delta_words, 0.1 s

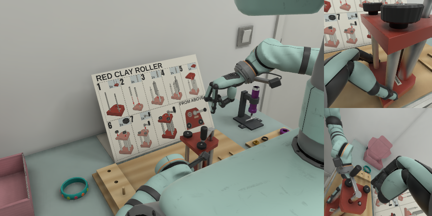R 138 374 676, -30 94 -15, -93 -33 -16, 0, tips 18 37 68, 14 40 105, 5 37 62. L 88 578 664, 59 74 34, 51 -2 -86, 76, tips 15 5 104, 20 -81 107, 6 -84 107. Base. Camera 614, 0 48 88, 100 0 0

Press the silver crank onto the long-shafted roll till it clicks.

R left 1 down 30 tipaway 0t499500500i499501500m500500500 L left 1 down 4 tipleft 1 close 15t492454495i499518502m499517499 B500500500
